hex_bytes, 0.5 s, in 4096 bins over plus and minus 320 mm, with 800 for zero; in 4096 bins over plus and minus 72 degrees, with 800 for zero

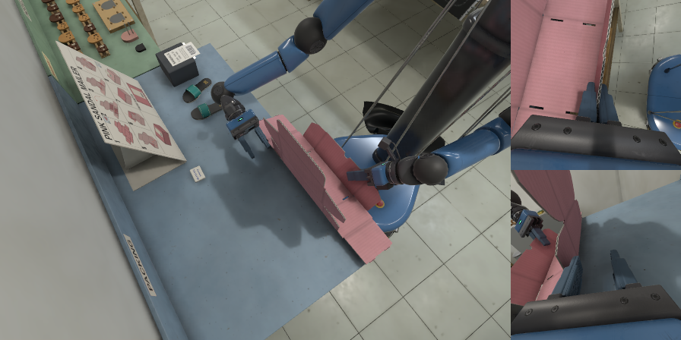R -10 796 453, 53 23 -82, -85 16 -50, 47. L 279 829 376, -62 74 28, 75 45 48, 7. Base. Camera 1657, -3 90 43, 100 3 0

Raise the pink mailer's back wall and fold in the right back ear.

82C6BF8C681182A7487F78028037FB7FC8027FEFFF800800800
